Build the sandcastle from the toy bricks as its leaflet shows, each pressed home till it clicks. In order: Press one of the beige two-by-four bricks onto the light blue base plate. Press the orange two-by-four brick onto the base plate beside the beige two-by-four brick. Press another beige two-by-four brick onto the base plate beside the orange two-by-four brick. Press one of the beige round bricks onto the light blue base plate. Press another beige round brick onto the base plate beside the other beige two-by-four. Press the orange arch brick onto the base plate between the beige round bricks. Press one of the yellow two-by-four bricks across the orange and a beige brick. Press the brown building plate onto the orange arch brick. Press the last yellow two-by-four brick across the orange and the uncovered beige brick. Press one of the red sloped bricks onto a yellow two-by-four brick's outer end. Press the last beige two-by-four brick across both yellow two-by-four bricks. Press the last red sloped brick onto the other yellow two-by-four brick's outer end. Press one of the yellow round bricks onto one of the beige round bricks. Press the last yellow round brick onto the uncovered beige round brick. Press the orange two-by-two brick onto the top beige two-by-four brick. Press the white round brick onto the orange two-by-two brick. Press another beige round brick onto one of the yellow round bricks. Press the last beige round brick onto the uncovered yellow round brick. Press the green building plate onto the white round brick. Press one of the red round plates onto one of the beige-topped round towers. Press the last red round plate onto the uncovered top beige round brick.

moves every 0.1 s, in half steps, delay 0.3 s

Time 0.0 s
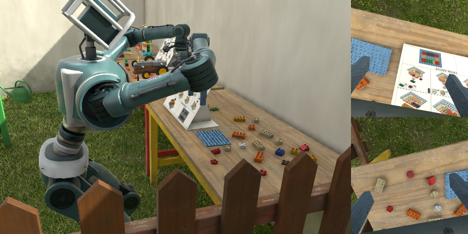C522 R526594525500600500468500595110e520550451 L511594609500600500468500595110e445552643

hold
L487506505
L464516512
L436528524
L412536532
L398544539
L391546540
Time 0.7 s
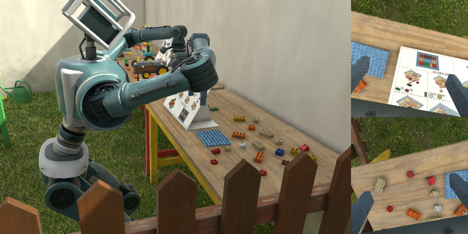C522 R526594525500600500468500595110e520550451 L506596611500600500468500595110e442553645

L391548540
L392548538
L389548539
L389546539
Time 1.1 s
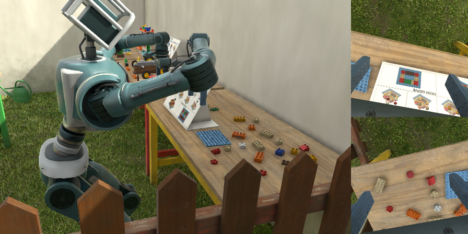C522 R526594525500600500468500595110e520550451 L487604618501600500468500595110e422563653

L389548539
L389548539e379586453
L395546537e387574439
L403542534e391548430
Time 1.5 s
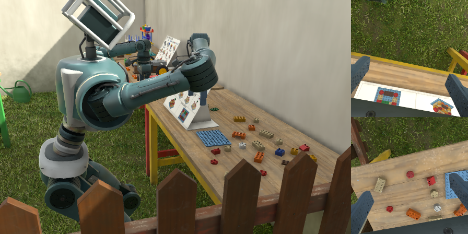C522 R526594525500600500468500595110e520550451 L462616627501600500468501595110e396577653

L418534530501498503500e409514434
L436526524e433500445
L460516515e458494463
L481508507
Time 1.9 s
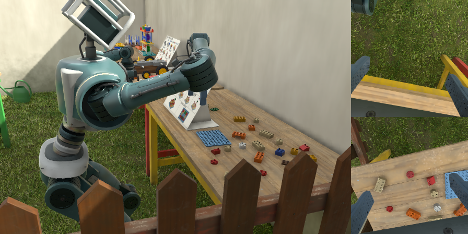C522 R526594525500600500468500595110e520550451 L440625635501600500468501595110e371592641

hold
L502500501
hold
hold
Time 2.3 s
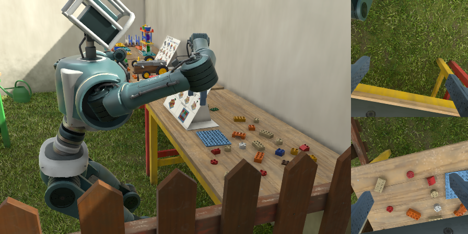C522 R526594525500600500468500595110e521550451 L433628638500600500467500595110e360592633

B501500501
B508503508
B521508521
B535513536
B546518548
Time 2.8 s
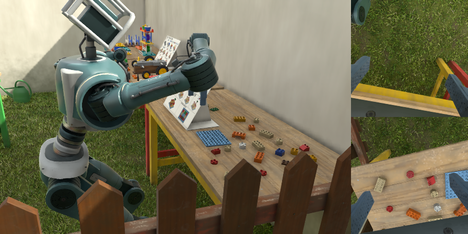C522 R526594525500600500467500595110e521550451 L433628638500600500467500594110e361592633

B553521556
B556523560
B557523560
B553521556
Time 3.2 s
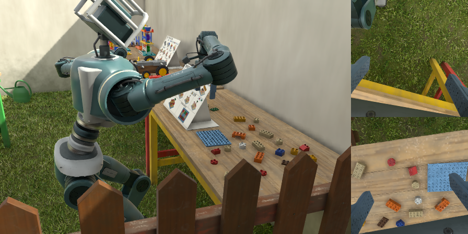C522 R537594547500600500457500590110e537550469 L433628649500600500457500590110e361592636

B547518550
B536514538
B524509525
B509504510
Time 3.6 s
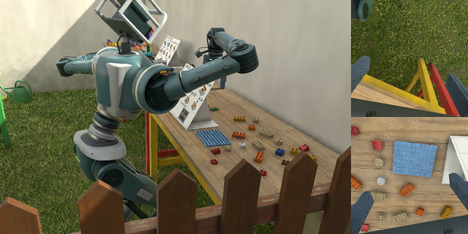C522 R548594580500600500444500583110e563550508 L429628665500600500443500582110e360592641

hold
hold
hold
hold
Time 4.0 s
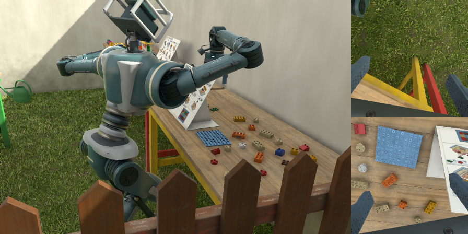C522 R552594598500600499437501578110e572550527 L427628673500600500437500578110e360592643

hold
E498500
E482503
E452508
E418514
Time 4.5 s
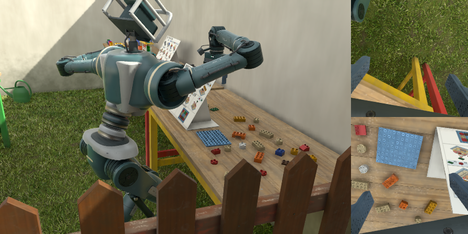C522 R552594597500600500437500578110e572550526 L427628672500600500437500578110e360592643

E393519
E384521
E394519
E423513
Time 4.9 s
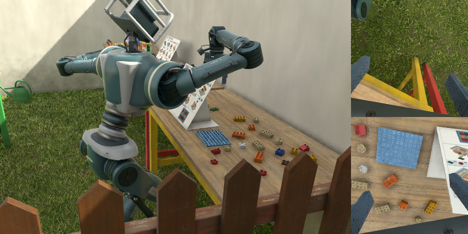C522 R552594597500600500437500578110e572550526 L427628672500600500437500578110e360592643

hold
hold
hold
hold
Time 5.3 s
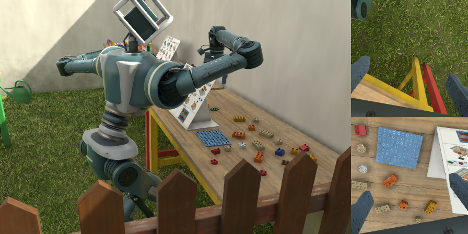C522 R552594597500600500437500578110e572550526 L427628672500600500437500578110e360592643

hold
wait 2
R500496500 L500496500
R500486500e500486500 L500486500e500486500
R500472500e500470500 L500472500e500470500
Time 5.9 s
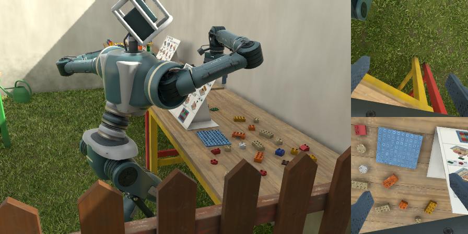C522 R552594597500600500437500578110e572550526 L427628672500600500437500578110e360592643

R500458500e500458500 L500458500e500458500
R500448500e500454500 L500448500e502456502
R500444500e498450500 L500444500e502452502
R500454500e500454500 L500452500e500454500
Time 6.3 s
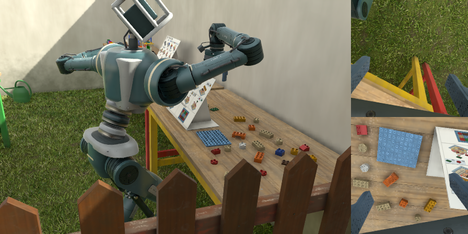C522 R552590597500600500437500578110e572547526 L427623672500600500437500578110e360589643

R500456500e500456500 L500456500e500454500
R500456500e500456500 L500456500e500456500
R500454500e500456500 L500456500e500456500
R500456500e500456500 L500458500e500456500
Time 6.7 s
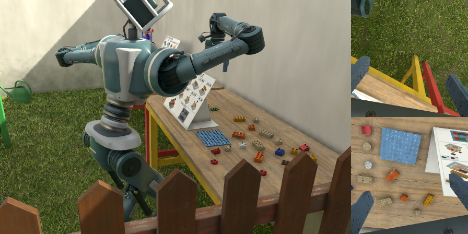C522 R552579597500600500437500578110e572537526 L427612672500600500437500578110e360579644

R500460500e500458500 L500460500e500458500
R500462500e500460500 L500460500e500460500
R500466500e502462500 L500466500e498460498
R500480500e502472500 L500480500e498466496
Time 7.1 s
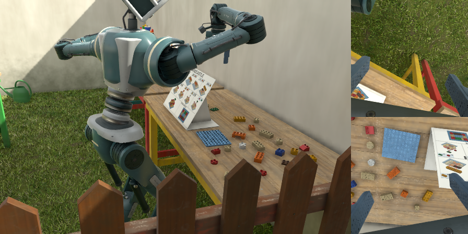C522 R552569597500600500437500578110e572528526 L427603672500600500437500578110e360570644

hold
R500500500
hold
hold
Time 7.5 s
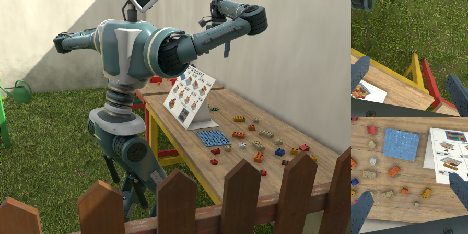C522 R552564597500600500437500578110e572520526 L427598672500600500437500578110e360562643

hold
R507502493500502500460
R516512484500506500460
R525546473500510500460
R532582467500514500460
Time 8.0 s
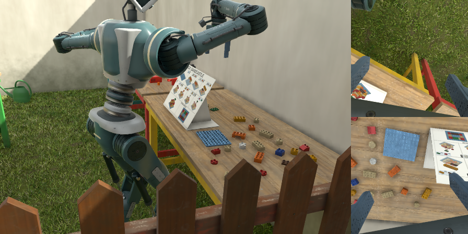C522 R552564597500600500437500578110e572520526 L427598672500600500437500578110e360561643

R533606459500518500468
R531614453500522500500e512550445
R525612438500526500500e507550432
R520604426500528500500e501550422
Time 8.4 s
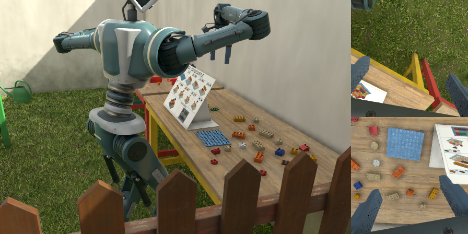C522 R556573592500600500443501582079e574525520 L427598672500600500437500578110e360561643

R514592413502530500500e490546410
R510584405502530500500e479542401
R505576398500530500500
R501570396500532502500
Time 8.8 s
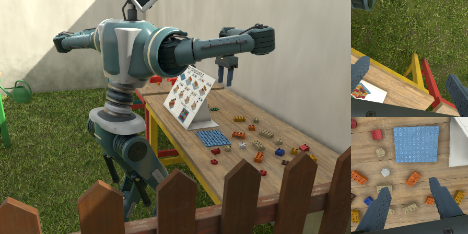C522 R562596580500600499459501591056e576536507 L427598672500600500437500578110e360561643

R500564391500532500500
R500562389500532500500
R498560387500530500500
R498558387500530500500
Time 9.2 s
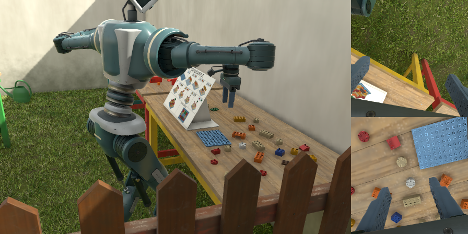C522 R564613559500600500480500598056e570545485 L427598672500600500437500578110e360562643

R498560385498530500500
R498560387498528500500
R498562389500526500500
R498566391500524500500e412498454
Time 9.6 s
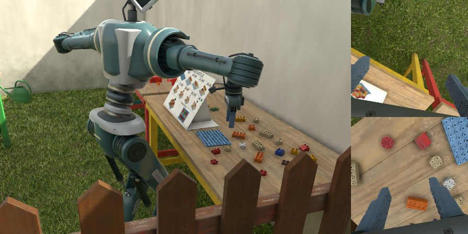C522 R563626535500600501503499600056e553552463 L427598672500600500437500578110e360562643

R499566401500520500500e433496469
R501560418500514500500e467486486
R500552442498510500500e494482497
R500540466498508500500e512488503
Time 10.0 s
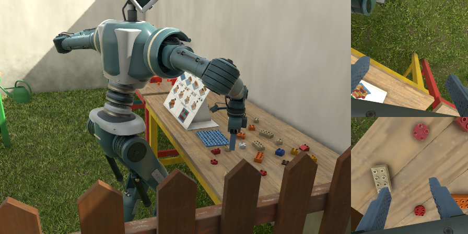C522 R562640511500600500522500598056e533552450 L427597672500600500437500578110e360561643

R500524486500504500500e510496505
Re504498502
hold
hold
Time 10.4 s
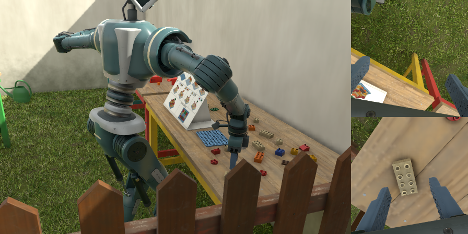C522 R562651498500600500530500595056e529550448 L427598672500600500437500578110e360561643

R500524498e527494515
R500548496e550492526
R498556496e555498528
R500544498e544506525
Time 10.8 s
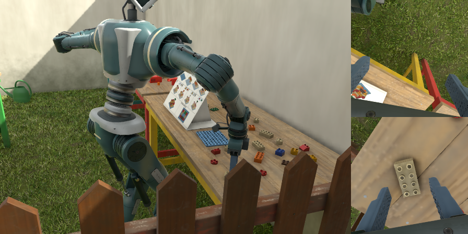C522 R562652497500600500531500595056e530550449 L427598672500600500437500578110e360561643

R498526498e525504515
Re508502505
hold
hold
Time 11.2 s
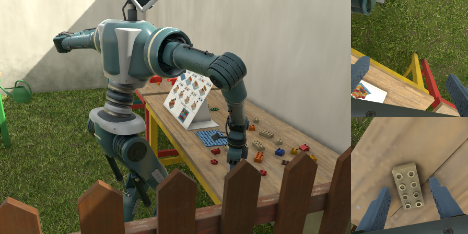C522 R562661496500600500530500595056e540549454 L427598672500600500437500578110e360561643

hold
R500500500500500500460
R500500500500500500460
R500500500500500500460
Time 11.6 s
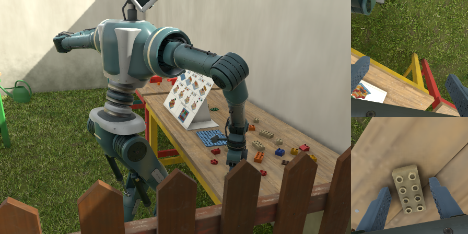C522 R562663496500600500530500595056e541550454 L427598672500600500437500578110e360561643

R500500500500500500460
R500500500500500500464
hold
R500496502
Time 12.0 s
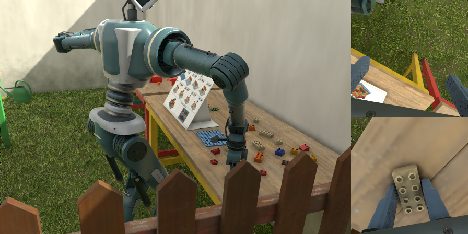C522 R562663496500600500530500595032e541550454 L427598672500600500437500578110e360561643

R499478508500498500500
R498458522500494500500
R494458556500488500500
R488468589500484500500
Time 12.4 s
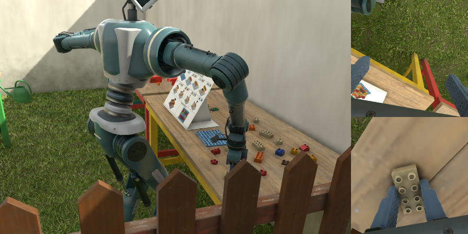C522 R562663496500600500530500595031e541549454 L427598672500600500437500578110e360561643

R486484611500480500500
R485494619500476500500
R483498623500472502500
R483498623500470500500
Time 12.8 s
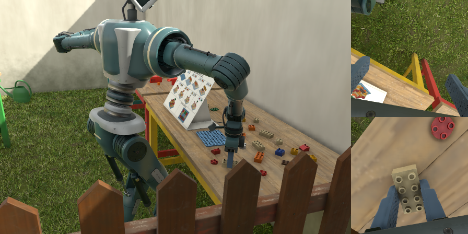C522 R561655507500600500523500597031e542550455 L427598672500600500437500578110e360561643

R483500623502470500500
R485500621502472500500
R485500621500472500500e561526621
R485500619500474500500
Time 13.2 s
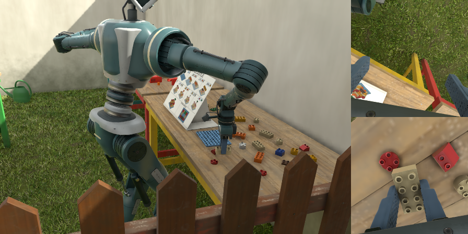C522 R557654536501600500501500600031e560557471 L427597672500600500437500578110e360561643

R486504609500478500500
R488512593502484500500
R491522563502490500500
R496528538500494500500
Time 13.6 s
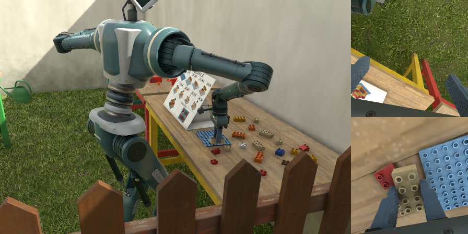C522 R554655562500600500482500598031e573563496 L427598672500600500437500578110e360561643

R498520516
hold
hold
hold
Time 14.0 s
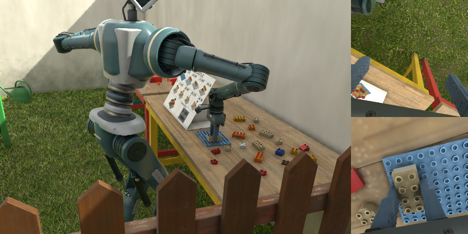C522 R553658574500600500475500597031e576568512 L427598672500600500437500578110e360561643

hold
hold
R500500498
hold
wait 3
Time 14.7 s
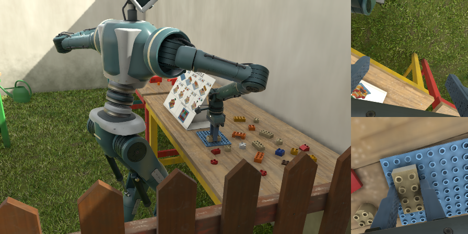C522 R553659574500600500475500597031e576569512 L427598672500600500437500578110e360561643

R500502498
R500506498
R500510498
R500514500
R500516500
R498522500
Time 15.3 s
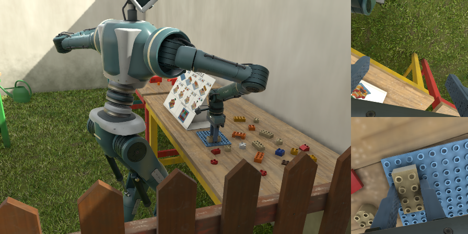C522 R553660574500600500475500597031e575569512 L427598672500600500437500578110e360561643

R498528498
hold
hold
R498514500
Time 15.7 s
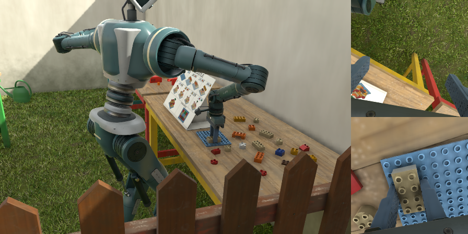C522 R553661574501600500475500597031e575569512 L426598672500600500437500578110e360561643

R500506500
R500504500
hold
hold
R500498500
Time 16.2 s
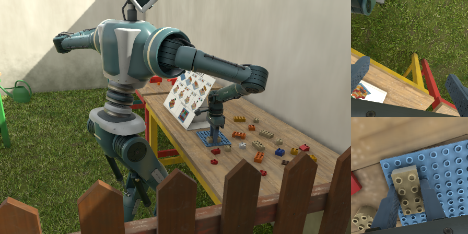C522 R553661574501600500475500597031e575570512 L427598672500600500437500578110e360561643

R500494500
hold
R500496500
hold
hold
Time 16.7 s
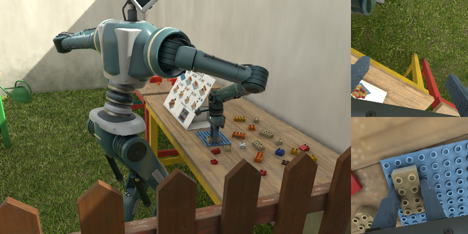C522 R553661574500600500475500597031e575569512 L427598672500600500437500578110e360561643

R500500502
hold
hold
R500504500
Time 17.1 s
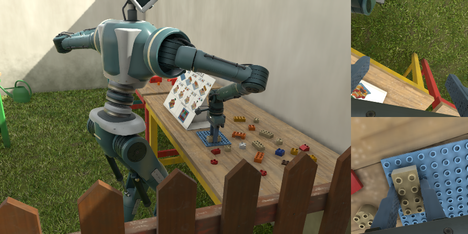C522 R553660574500600500475500597031e575569512 L427597672500600500437500578110e360561643

R500506500
R500506500
R500510500
R498514500
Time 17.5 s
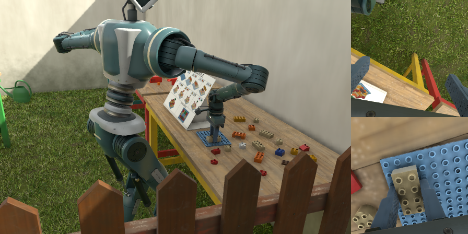C522 R553661574500600500475500597031e575569512 L427597672500600500437500578110e360561643

R498518498
R496524498
hold
hold
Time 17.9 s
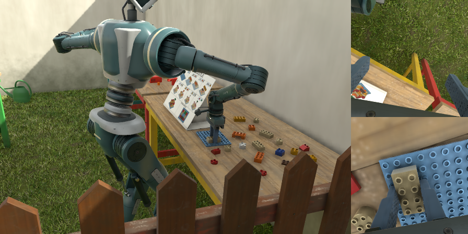C522 R553662574501600500475500597031e575570513 L426597672500600500437500578110e360561643

R498510498
R498502498
R500500500
hold
R500500500
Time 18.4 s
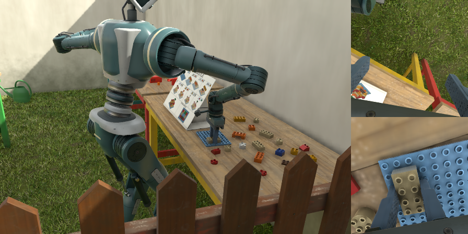C522 R553662574501600500475501597031e575570513 L426598672500600500437500578110e360561643

hold
R500500500502500500512
hold
hold
hold
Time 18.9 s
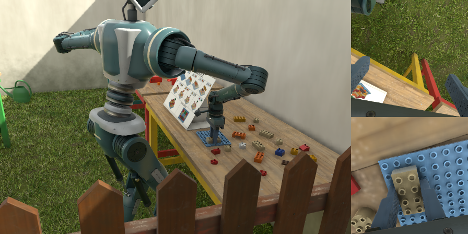C522 R553662574501600500475500597031e575570513 L427597672500600500437500578110e360561643

R500496500
R500476500e504482498
R502454498500504500513
R515450488498520500500
